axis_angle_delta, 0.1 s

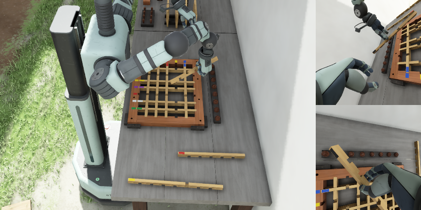R 448 79 133, -43 52 -74, 46 -58 -67, 15, tips 13 25 104, 20 53 105, 5 53 105, -8 36 47. L 404 307 187, 19 -13 -97, -77 60 -23, 26, tips 12 -20 105, 20 -59 106, 5 -58 106, -8 -34 55. Base. Camera 292 -1046 1160, -2 65 -76, 100 4 1

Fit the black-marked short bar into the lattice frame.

right position: 0.1 1.2 0.2; rotation: 0.68 0.44 -0.59 8.5; gripper: 0.0; thumb: 0.1 1.0 -0.3; index: 0.0 -0.5 -0.2; middle: -0.1 -0.5 -0.2; ring: 0.0 0.0 0.0
left position: -1.1 -4.6 1.8; rotation: -0.48 -0.51 -0.71 9.1; gripper: 2.6; thumb: 0.0 0.0 0.0; index: 0.0 0.1 0.0; middle: 0.0 -0.1 0.0; ring: 0.0 0.0 0.0
